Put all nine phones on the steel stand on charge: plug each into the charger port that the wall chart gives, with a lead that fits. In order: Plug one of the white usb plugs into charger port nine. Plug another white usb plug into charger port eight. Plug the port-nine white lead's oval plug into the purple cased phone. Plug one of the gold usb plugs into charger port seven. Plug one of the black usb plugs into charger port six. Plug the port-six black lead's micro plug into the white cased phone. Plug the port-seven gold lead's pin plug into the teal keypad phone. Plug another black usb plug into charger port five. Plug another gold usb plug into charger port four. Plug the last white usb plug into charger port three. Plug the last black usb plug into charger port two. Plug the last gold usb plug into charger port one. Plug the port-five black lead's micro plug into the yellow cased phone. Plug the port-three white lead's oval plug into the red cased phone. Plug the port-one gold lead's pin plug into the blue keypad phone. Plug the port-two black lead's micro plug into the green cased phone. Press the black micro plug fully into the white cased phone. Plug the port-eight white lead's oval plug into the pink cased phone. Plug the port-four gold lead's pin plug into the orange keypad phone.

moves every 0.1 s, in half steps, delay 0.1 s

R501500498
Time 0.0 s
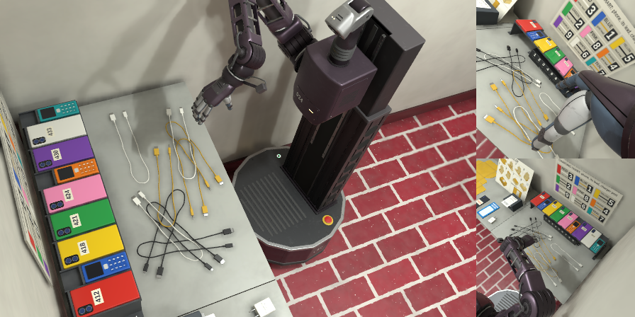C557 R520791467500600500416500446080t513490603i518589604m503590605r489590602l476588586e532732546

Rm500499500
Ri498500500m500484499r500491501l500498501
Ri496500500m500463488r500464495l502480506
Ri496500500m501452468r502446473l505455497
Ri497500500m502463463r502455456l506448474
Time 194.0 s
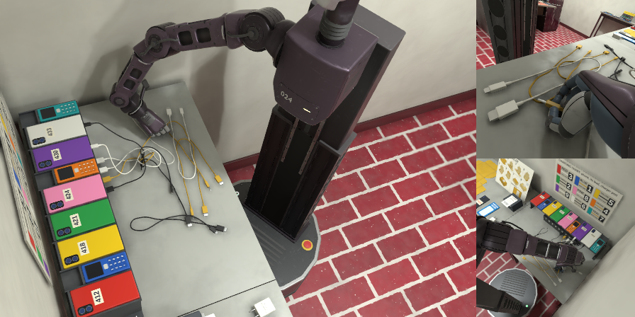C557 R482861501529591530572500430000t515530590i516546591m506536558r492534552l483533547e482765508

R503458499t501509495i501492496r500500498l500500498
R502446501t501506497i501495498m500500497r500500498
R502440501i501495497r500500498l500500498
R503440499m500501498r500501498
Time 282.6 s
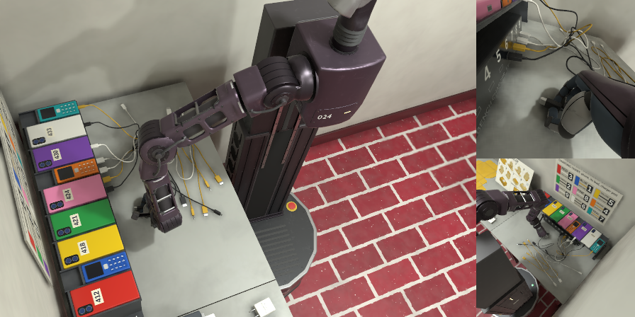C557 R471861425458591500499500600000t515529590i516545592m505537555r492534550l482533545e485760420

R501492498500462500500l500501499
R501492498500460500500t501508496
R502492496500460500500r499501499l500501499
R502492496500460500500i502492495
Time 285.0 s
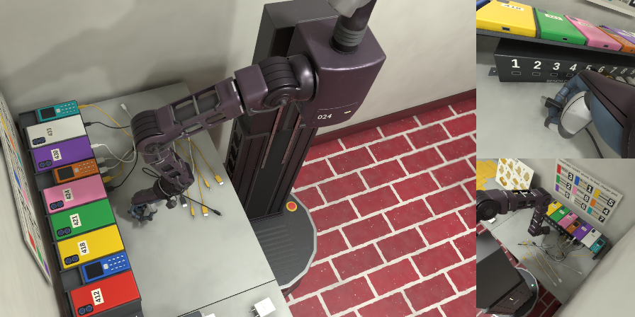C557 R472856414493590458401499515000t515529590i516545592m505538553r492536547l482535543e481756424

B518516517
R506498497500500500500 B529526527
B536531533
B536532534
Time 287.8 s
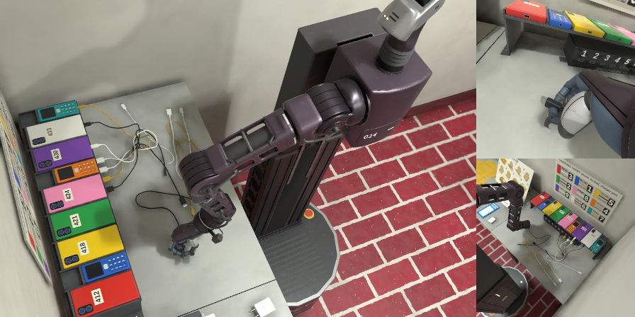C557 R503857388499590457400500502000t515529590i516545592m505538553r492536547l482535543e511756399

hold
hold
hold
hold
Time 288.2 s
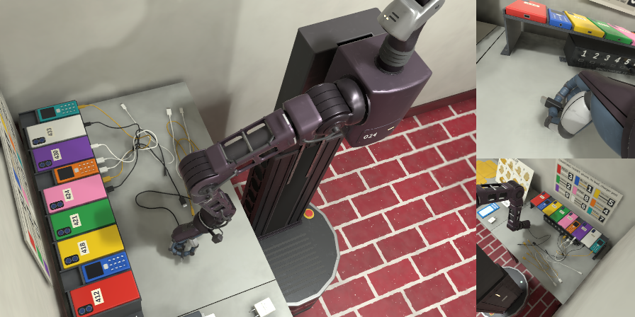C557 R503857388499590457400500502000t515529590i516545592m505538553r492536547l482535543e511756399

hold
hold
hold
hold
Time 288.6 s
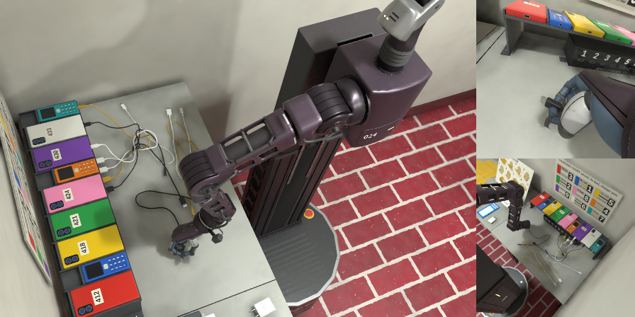C557 R503857388499590457400500502000t515529590i516545592m505538553r492536547l482535543e511756399

hold
hold
R502498497501498491500
R503498492503494482500
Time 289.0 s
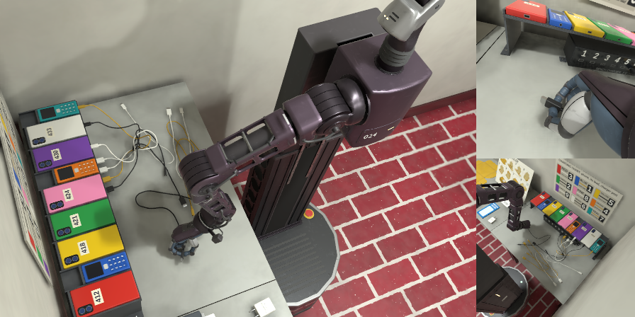C557 R503857388499590457400500502000t515529590i516545592m505538553r492536547l482535543e511756399

R505500489503492475500
R505500489502490470500
R504500488503490465500
R504500488504490464500
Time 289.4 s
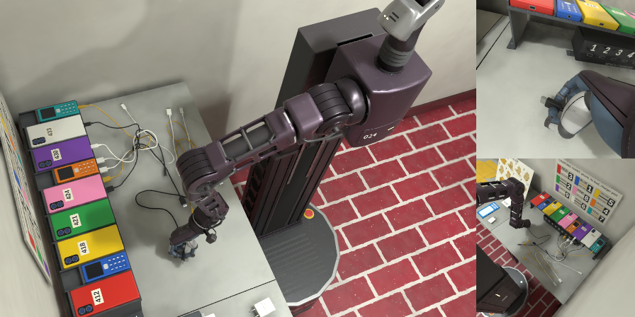C557 R505857386516590459401516497000t515529590i516545592m505538553r492536547l482535543e510751398

R505500489506490465500
R504502491504488466500
R503502492503488465500
R503502492503490465500
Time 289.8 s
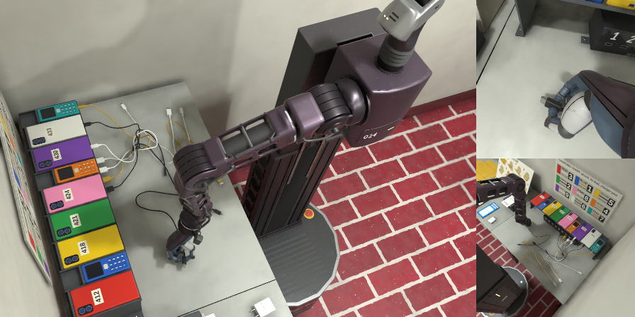C557 R506857384541584464409541491000t515529590i516545592m505538553r492536547l482535543e508746398

R502502494504490466500
R502504494504490466500
R502506497505490469500
R503506500504492473500
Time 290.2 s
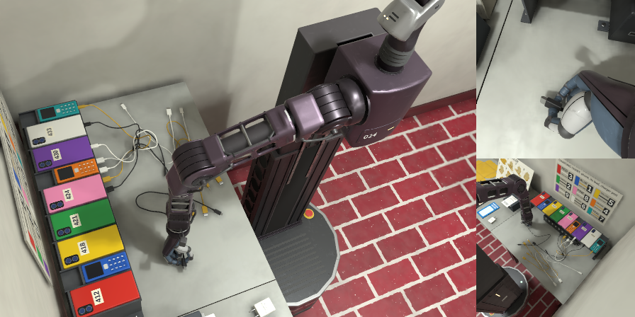C557 R506858382563571469423562486000t515529590i516545592m505538553r492536547l482535543e508747400

R504506501503494482500
R506506499503496490500
R507506500502498494500
Rt500511494
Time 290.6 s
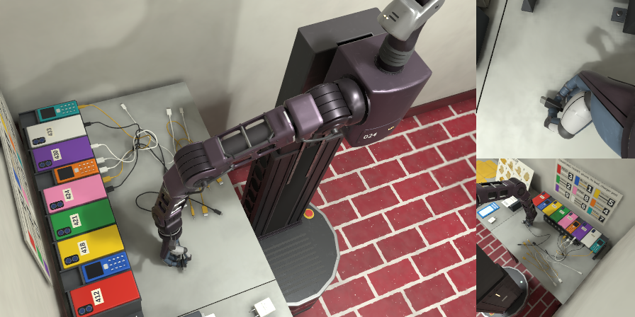C557 R506858382573563474432572484000t515528591i516545592m505538553r492536547l482535543e509750400

hold
hold
Rt500506497i501496497
R510502500t500501500i500501500
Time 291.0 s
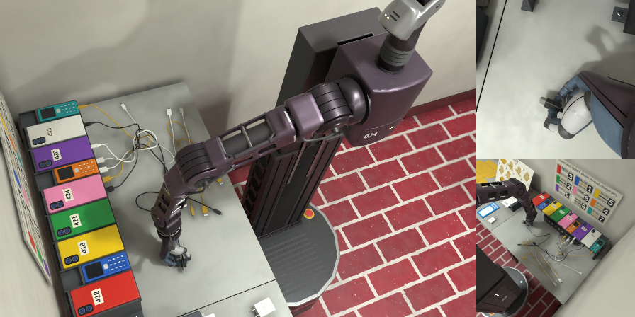C557 R506858382573563474432572484000t515528591i516544592m505538553r492536547l482535543e509751400

Rt500498500i499503500
R508500499t500496500i499505500
Rt499491500i498514500m500499502r500500501l500500501
R507498500t499490500i498517500m500500503r500497503l500498504
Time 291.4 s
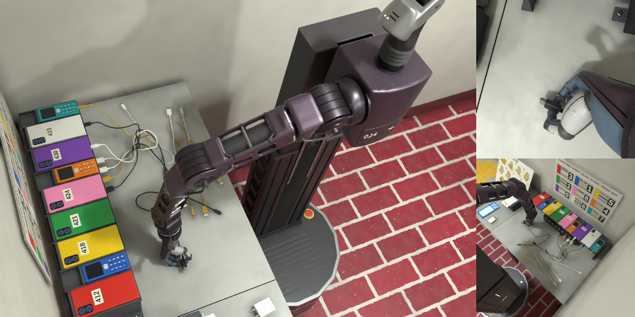C557 R506858382573563474432572484003t515525591i516545591m505538553r492536547l482535543e509750400

R504498501499500502500t499495500i498518500m500499504r500498505l500499503
R502496501498500506500t500501500i498517501m500499506r500499503l501498505
R503492502496500512500i498516502m500499506r500500502
R504488505494500518500i498515502m500500505r500501503
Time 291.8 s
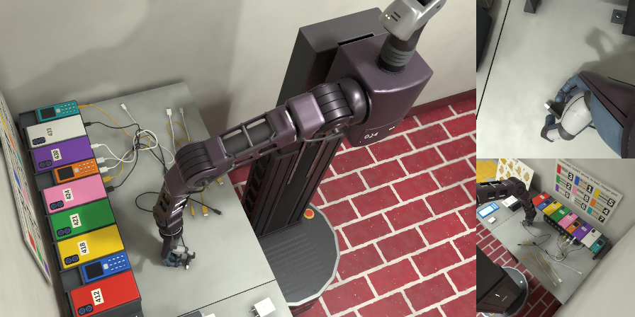C557 R507857382572565474431570483014t514518591i515554589m505537557r492534551l482534547e508749400

R505482511491500526500i498511502
R506476516491500533500r500501503l500500501
R503472520492500536500i500494501r500500502l500500501
R501476523493500537500i501490500
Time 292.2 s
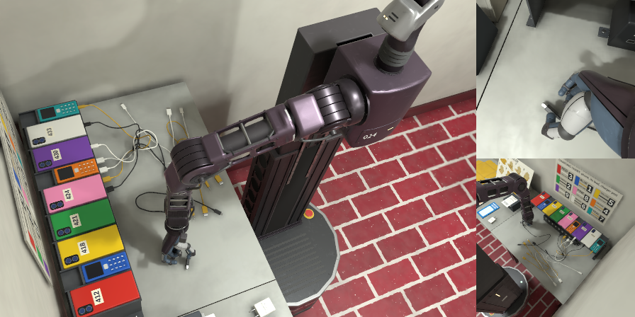C557 R506854384559575470419556480019t514520591i513569591m505536562r492535554l482533549e507743399

R500480524492500539500r500499501
R498482523492500539500i501495500
R496486522490500537500
R499492519490500537500i500499500
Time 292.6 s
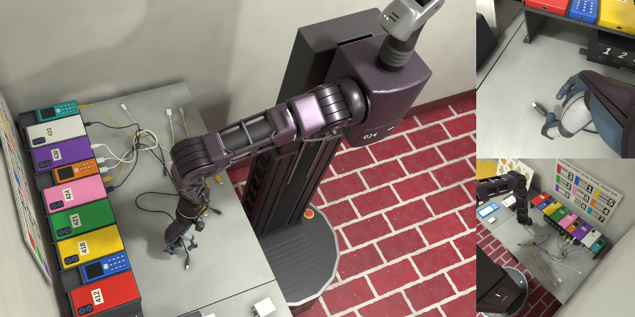C557 R505850389537586465408531478015t514520591i514559591m505536562r492534555l482533550e506742399

R501496516493500534500
R503500510495500528500
R502502504495500521500
R502502501495502514500
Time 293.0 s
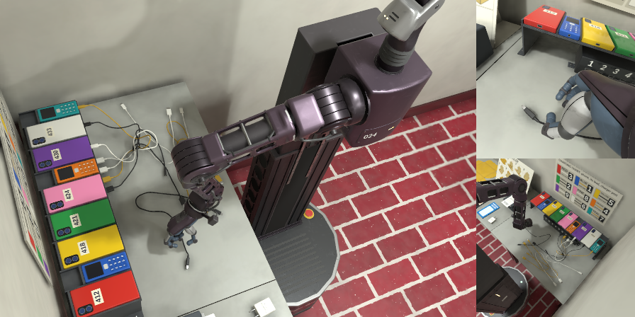C557 R503849392516591461403507477014t514521591i514558591m505536562r492534556l482533550e507746401

R503502500497502508500
hold
R503500500
hold
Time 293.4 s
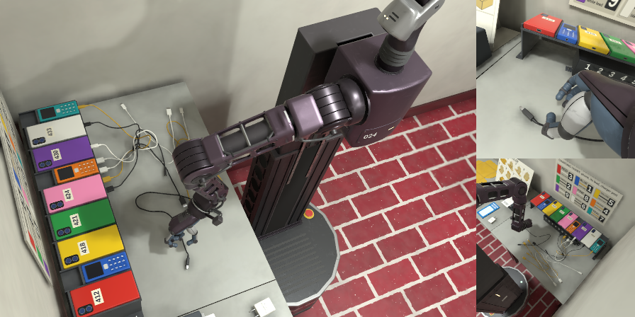C557 R503849392510591459403500477014t514520591i514558591m505536562r492534556l482533550e507749402

hold
R506502492504506501500t500505499i500495500
R509504484509512501500
R515504476512520501500
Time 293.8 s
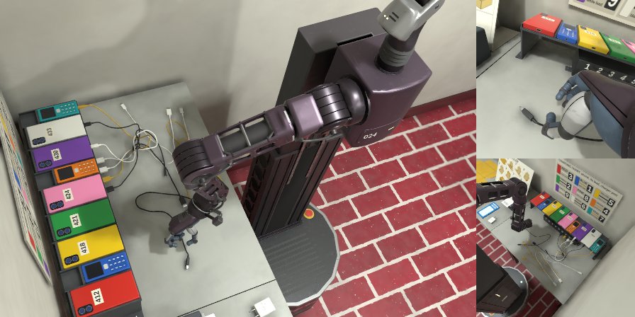C557 R503850392509591460402500479013t514521591i514557591m505536562r492534556l482533550e508749402

R516506474516524502500t500502500i500495500
R513510475518526503500i500495500
R512514479517526500500t500497500i501495500
R510516485514524500500t500499499i500499499
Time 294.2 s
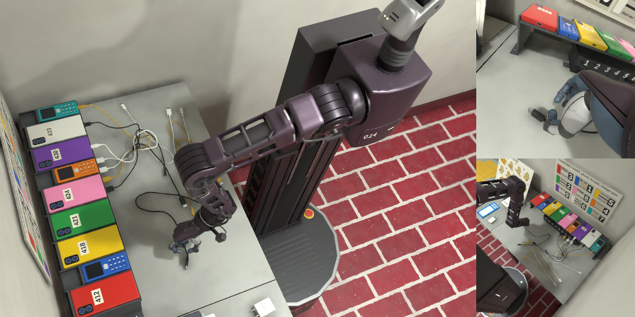C557 R505851387502595468400500495005t514526590i515551592m505536562r492534556l482533550e509749398

R508516489512520501500t501504499i501496498m500500499r500500499l500500499
R506520495509512501500t500504500i500498500m500500501r499500500l501500500
R505520496504506501500t500504501r500500501
R502516497t500503501m500500501r500500501l500500501
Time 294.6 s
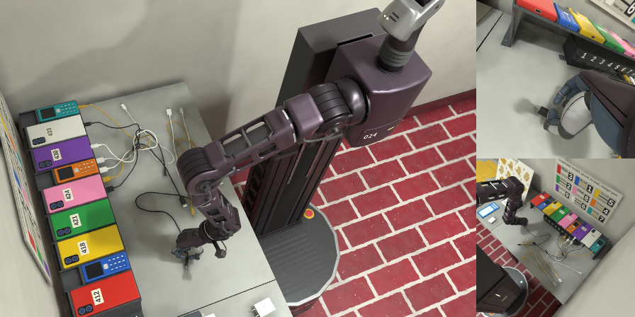C557 R507855385498597477400500509002t515527590i516547591m505536562r492534555l482533549e510751397

R501512498t500504500
R502506501500500500500t500502499i500497499m500500499r500500499l500500499
Rt500502500i500501500l501500500
Rt500502499i500498499l500500499
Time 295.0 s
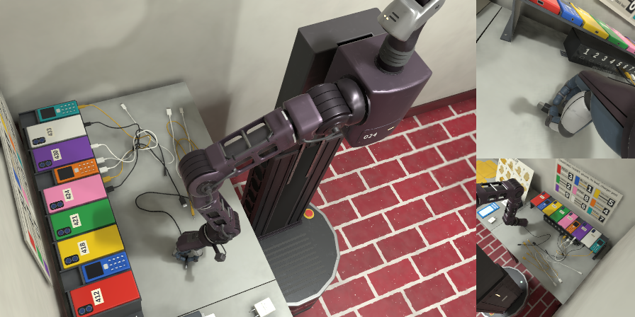C557 R507858385498597477400500510000t515531590i515547591m506536562r492534556l482533550e511754398

Rt500500501i500501501l500500501
Rm500500501
hold
R501502498i500501500
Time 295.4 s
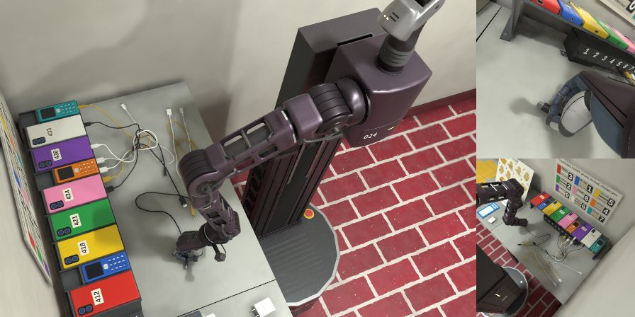C557 R507858385498597477400500510000t515532590i516547592m506536562r492534555l482533550e511754398

R501504498
R506504499
R511502498
R514502498t499498502
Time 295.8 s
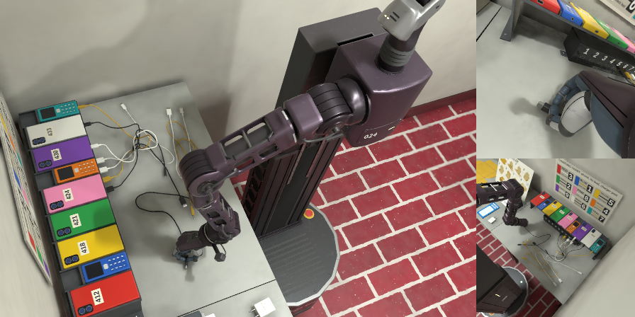C557 R507858385498597477400500510000t515532589i516548592m506536563r492534555l482533551e511754398

R516502499
R516506499
R513508499t499497503
R508510499
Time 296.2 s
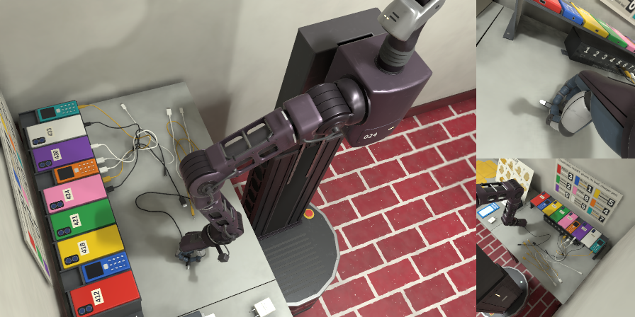C557 R509858384498597477400500510000t515532590i516548592m506536563r492534555l482533551e512755398

R507510497t500499500
R506506499t501501499
R504504501
hold
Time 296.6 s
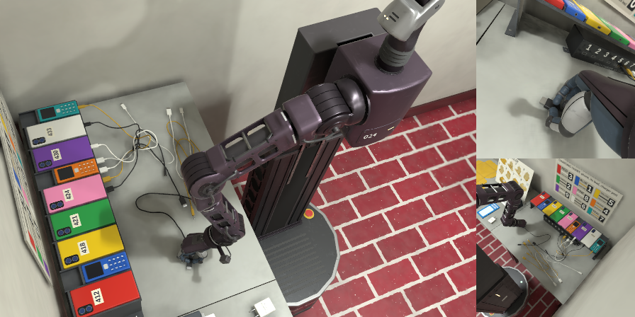C557 R510860384498597477400500510000t514530591i516547591m506536563r492534555l482533551e512757398

Rt500501499
Ri499501501
hold
Ri499501502
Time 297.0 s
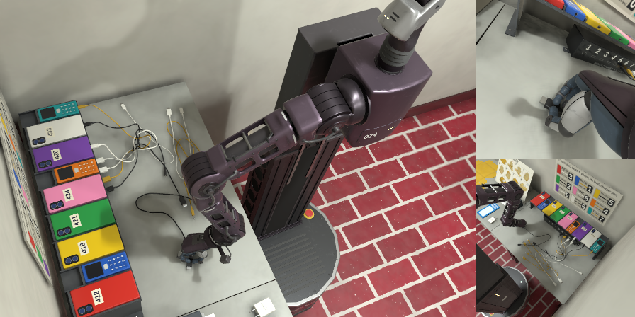C557 R510860384497597477400500510000t515531591i516547591m506536563r492534555l482533551e512757398

Rt500501499
Rt500502499
hold
hold
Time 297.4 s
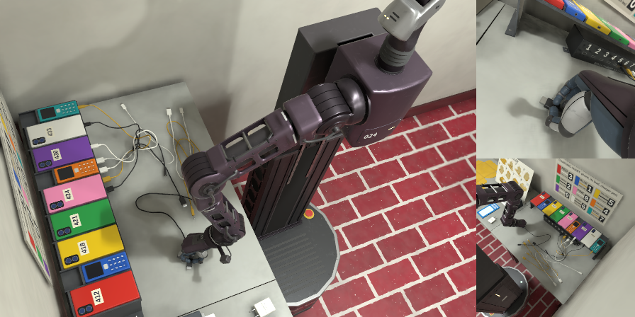C557 R510860384497597477400500510000t515531591i516547591m506536563r492534555l482533551e512757398

hold
Ri499502502
Rt499491500i497513502
Rt499489500i497515502
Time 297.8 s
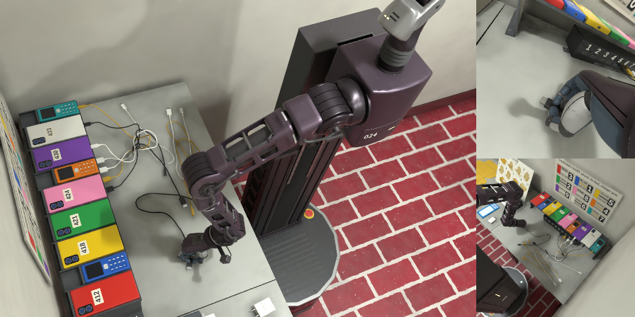C557 R510860384497597477400500510000t515531591i516547591m506536563r492534555l482533551e512757398

Rt500490500i497516501
Rt500497500i497512501
R502498501498500499500i498509502
R502486501493500500500i500499500
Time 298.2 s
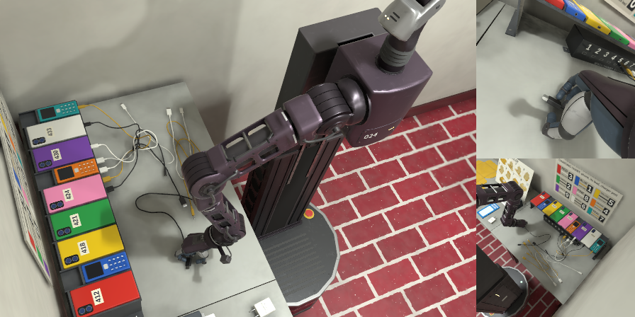C557 R511860384498597477400500510015t514521590i514562592m506536563r492534555l482533551e513757398

R503472507487500501500i501494499
R501462516483500503500i501493499
R497452528478500504500
R496446539476500503500
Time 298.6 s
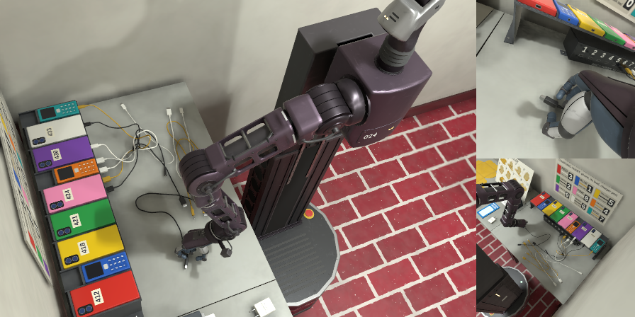C557 R510856386497595470400500510013t514522591i514559592m506536563r492534555l482533551e511754398

R495450541482500502500i500499500
R496462536490500500500
R497478525
R499490512
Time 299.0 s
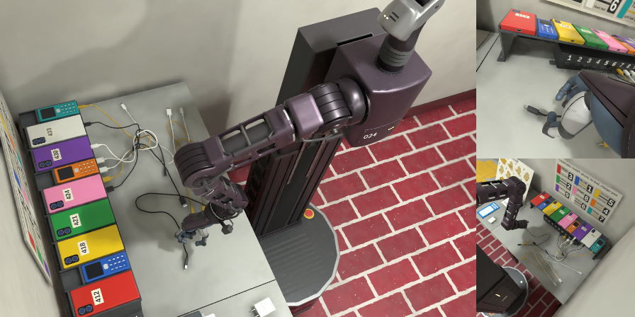C557 R509846393496591458400500510012t514522591i514557591m506536563r492534555l482533551e508749400

hold
hold
R499502492500500493500t501504500i501495500
R493506485498500482500
